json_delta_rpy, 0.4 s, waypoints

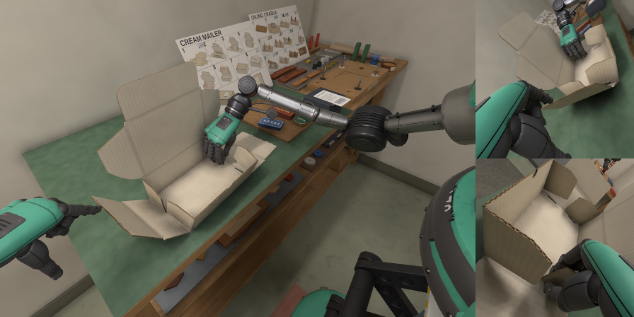R 581 -98 18, 13 6 -99, 4 100 6, 0, tips 18 41 123, 20 55 125, 4 52 126, -12 52 121, -27 50 109. L 555 290 126, 20 -28 -94, -30 89 -33, 66, tips 15 9 124, 15 -100 125, 6 -44 74, -10 -40 66, -22 -39 60. Base. Camera 213 290 477, 47 -60 -65, -79 -61 -1

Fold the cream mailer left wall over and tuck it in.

{"right": {"position": {"x": 1.8, "y": -0.3, "z": -22.9}, "rotation": {"roll": -0.3, "pitch": 0.6, "yaw": -0.1}, "thumb": {"thumb_x": -1.4, "thumb_y": 8.2, "thumb_z": -2.4}, "index": {"index_x": -0.1, "index_y": -6.5, "index_z": -1.9}, "middle": {"middle_x": 0.1, "middle_y": -3.5, "middle_z": -1.5}, "ring": {"ring_x": 0.0, "ring_y": 0.1, "ring_z": 0.0}, "little": {"little_x": -0.2, "little_y": -0.2, "little_z": 0.8}}, "left": {"position": {"x": -14.2, "y": 0.1, "z": -8.9}, "rotation": {"roll": -1.7, "pitch": -0.2, "yaw": 2.5}, "grip": 0.63, "thumb": {"thumb_x": 0.1, "thumb_y": -4.1, "thumb_z": 0.4}, "index": {"index_x": 0.0, "index_y": 3.8, "index_z": 0.1}, "middle": {"middle_x": 0.0, "middle_y": 1.0, "middle_z": 0.1}, "ring": {"ring_x": -0.1, "ring_y": 0.0, "ring_z": 0.1}, "little": {"little_x": 0.2, "little_y": 0.0, "little_z": 0.1}}, "base": {"forward": 0.1, "left": 0.0, "turn_left": 0.0}}
